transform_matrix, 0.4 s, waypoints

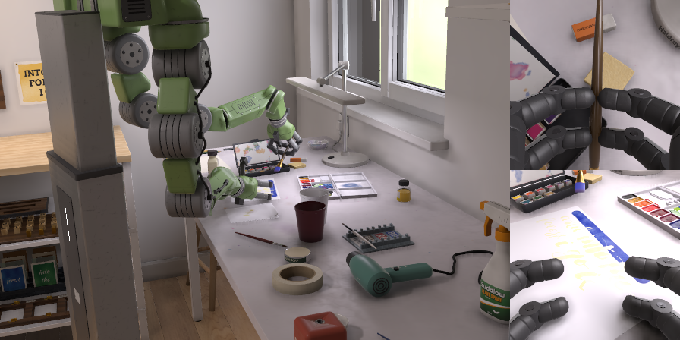R 454 139 21, 77 52 -37, 56 -83 0, 46, tips 18 -31 131, 18 31 131, -18 31 131, -18 -31 131. L 692 331 69, 42 34 -84, 57 -82 -4, 1, tips 18 9 130, 18 -8 131, -18 -9 130, -18 10 130. Base. Camera -527 -1574 649, 48 84 -27, 86 -51 -5
right matrix: 0.304 0.556 0.774 0.454 0.205 -0.831 0.517 0.139 0.930 0.001 -0.366 0.021; gripper: 0.046; thumb: 0.018 -0.031 0.131; index: 0.018 0.031 0.131; middle: -0.018 0.031 0.131; ring: -0.018 -0.031 0.131
left matrix: 0.706 0.569 0.422 0.692 0.461 -0.821 0.337 0.331 0.538 -0.043 -0.842 0.069; gripper: 0.001; thumb: 0.018 0.009 0.130; index: 0.018 -0.008 0.131; middle: -0.018 -0.009 0.130; ring: -0.018 0.010 0.130
base: 0.000 0.000 0.000

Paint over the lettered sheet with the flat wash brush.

right matrix: 0.306 0.543 0.782 0.453 0.202 -0.839 0.504 0.136 0.930 0.004 -0.367 0.006; thumb: 0.018 -0.031 0.130; index: 0.018 0.031 0.130; middle: -0.018 0.034 0.133; ring: -0.018 -0.043 0.134
left matrix: 0.619 0.671 0.408 0.641 0.539 -0.741 0.400 0.271 0.571 -0.028 -0.820 0.073; gripper: 0.000; thumb: 0.018 -0.009 0.116; index: 0.018 0.020 0.106; middle: -0.018 0.020 0.107; ring: -0.018 -0.019 0.107
